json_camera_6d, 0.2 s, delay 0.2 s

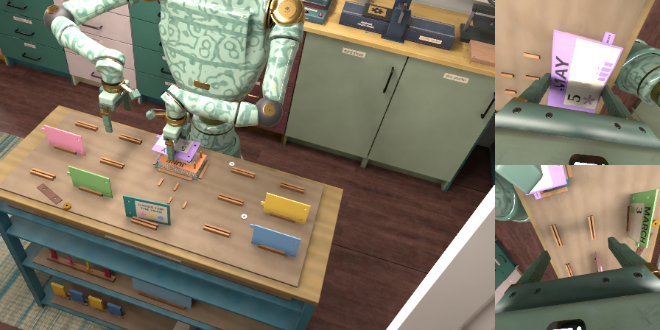R -423 -155 1457, -10 70 71, -30 66 -69, 110. L -241 -63 1530, -9 67 73, 31 -68 66, 94. Base. Camera 1166, 10 -69 -72
{"right": {"position": [-0.423, -0.155, 1.457], "rotation": [0.948, 0.283, -0.143, -0.301, 0.661, -0.687], "gripper": 0.110}, "left": {"position": [-0.241, -0.063, 1.530], "rotation": [-0.946, -0.288, 0.151, 0.312, -0.680, 0.663], "gripper": 0.094}, "base": [0.000, 0.000, 0.000]}

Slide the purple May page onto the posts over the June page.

{"right": {"position": [-0.423, -0.155, 1.457], "rotation": [0.948, 0.284, -0.144, -0.302, 0.663, -0.685], "gripper": 0.110}, "left": {"position": [-0.241, -0.061, 1.532], "rotation": [-0.948, -0.281, 0.152, 0.309, -0.687, 0.657], "gripper": 0.094}, "base": [0.000, 0.000, 0.000]}
